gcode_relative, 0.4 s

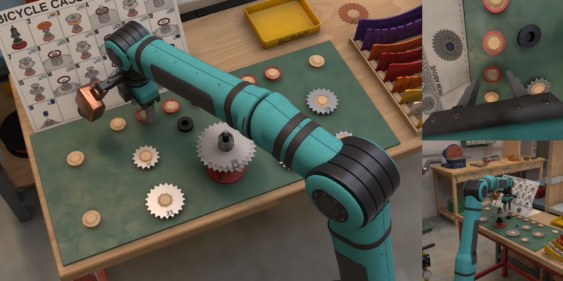R 673 401 35, 0 0 -100, -92 -39 0, 59. Camera -157 408 1143, 53 -11 -84, -24 -97 -2

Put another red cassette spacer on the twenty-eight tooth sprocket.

G91 G1 X0.5 Y-0.8 Z-4.3
